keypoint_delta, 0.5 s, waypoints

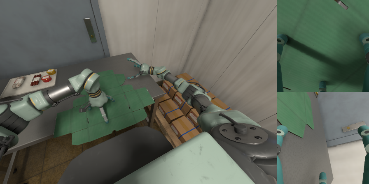R -56 458 663, -93 10 35, 21 -64 74, 142, tips 0 -82 147, 71 41 147, -71 41 147. L -208 514 316, 0 100 1, -100 0 9, 142, tips 0 83 146, 70 -42 147, -72 -42 146. Base. Camera 528, 0 75 67, 100 0 0

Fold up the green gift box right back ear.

R499499500t500500500m500500500 L504501492505494520484504512t500490503i498506502m510505504 B500500500
